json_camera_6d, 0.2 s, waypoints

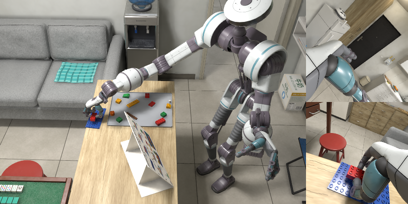R -400 104 2197, -2 85 53, -99 -9 11, 13, tips 24 34 133, 26 80 136, 9 56 79. L 411 254 1328, -71 59 -40, -70 -49 52, 119, tips 21 14 152, 30 -130 154, 6 -130 154. Base. Camera 1616, 0 -73 -68
{"right": {"position": [-0.400, 0.104, 2.197], "rotation": [-0.142, 0.519, -0.843, -0.990, -0.090, 0.111], "gripper": 0.013, "thumb": [0.024, 0.034, 0.133], "index": [0.026, 0.080, 0.136], "middle": [0.009, 0.056, 0.079]}, "left": {"position": [0.411, 0.254, 1.328], "rotation": [-0.109, -0.645, -0.757, -0.700, -0.490, 0.519], "gripper": 0.119, "thumb": [0.021, 0.014, 0.152], "index": [0.030, -0.130, 0.154], "middle": [0.006, -0.130, 0.154]}, "base": [0.000, 0.000, 0.000]}

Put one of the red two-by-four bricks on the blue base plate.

{"right": {"position": [-0.400, 0.107, 2.200], "rotation": [-0.142, 0.518, -0.843, -0.990, -0.097, 0.106], "gripper": 0.000, "thumb": [0.024, 0.043, 0.130], "index": [0.028, 0.068, 0.131], "middle": [0.009, 0.056, 0.079]}, "left": {"position": [0.412, 0.253, 1.328], "rotation": [-0.114, -0.641, -0.759, -0.699, -0.491, 0.520], "gripper": 0.119, "thumb": [0.021, 0.013, 0.152], "index": [0.030, -0.130, 0.154], "middle": [0.006, -0.130, 0.154]}, "base": [0.000, 0.000, 0.000]}
